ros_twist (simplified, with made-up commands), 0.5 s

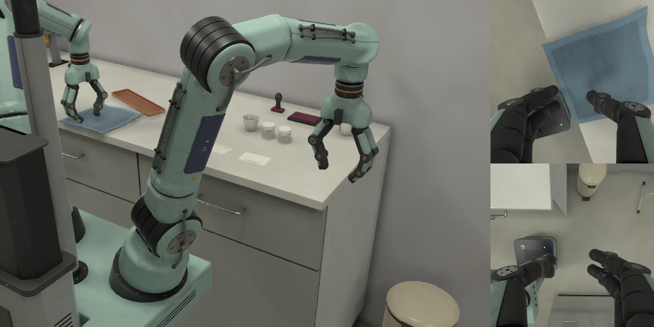R 384 -475 182, 0 0 -100, -5 -100 0, 58, tips 0 -41 177, 15 39 178, -15 39 178. L 515 474 51, 0 1 -100, 97 -26 0, 48, tips 0 37 177, 15 -34 178, -15 -33 178. Camera -684 -843 766, 77 44 -46, 51 -86 2

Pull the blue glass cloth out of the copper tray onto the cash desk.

right_twist: {linear: {x: 0.000, y: 0.000, z: 0.000}, angular: {x: 0.00, y: 0.00, z: 0.00}}
right_gripper: {position: 0.058}
right_thumb: {thumb_x: 0.000, thumb_y: 0.000, thumb_z: 0.000}
right_index: {index_x: 0.000, index_y: 0.000, index_z: 0.000}
right_middle: {middle_x: 0.000, middle_y: 0.000, middle_z: 0.000}
left_twist: {linear: {x: -0.032, y: 0.003, z: -0.004}, angular: {x: 0.00, y: -0.01, z: 0.42}}
left_gripper: {position: 0.032}
left_thumb: {thumb_x: 0.000, thumb_y: -0.014, thumb_z: -0.001}
left_index: {index_x: 0.000, index_y: 0.010, index_z: 0.000}
left_middle: {middle_x: 0.000, middle_y: 0.011, middle_z: -0.001}
